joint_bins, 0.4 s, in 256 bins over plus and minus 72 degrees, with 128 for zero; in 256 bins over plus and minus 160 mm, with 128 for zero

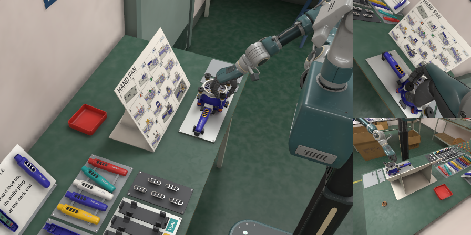R joints 37 96 -74 126 45 -25 36, 375 -316 854, 0 -1 -100, 94 34 0, 30, tips 14 25 124, 24 69 125, 7 71 124, -10 41 63, -22 40 57. Torso joints 712. Base. Camera 181 906 1963, 21 -66 -72, -94 -35 5

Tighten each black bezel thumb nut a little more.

128 130 131 129 137 127 121 72 129 131 127 127 126 127 128 126 127 128 127 130 128 127 130 128 128 128 128
